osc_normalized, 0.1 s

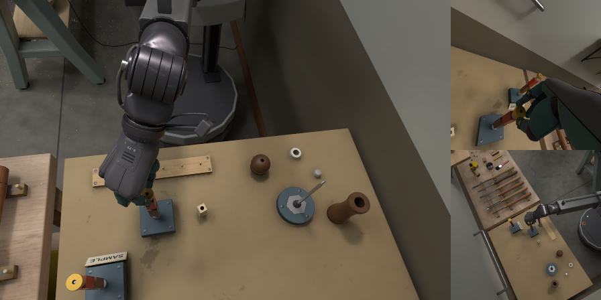R 858 -212 1094, 0 0 -100, 78 -62 0, 9, tips 16 32 122, 32 60 122, 5 51 118, -8 29 64, -17 31 56. Base. Camera 1041 -156 1616, -41 20 -89, 22 97 11

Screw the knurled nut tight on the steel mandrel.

[-0.006, 0.001, 0.001, 0.000, 0.000, 0.000, 1.00, -0.015, -0.043, 0.025, 0.004, 0.026, 0.012, 0.003, 0.037, 0.016, 0.000, 0.000, 0.000, 0.000, 0.000, 0.000, 0.000, 0.000, 0.000]
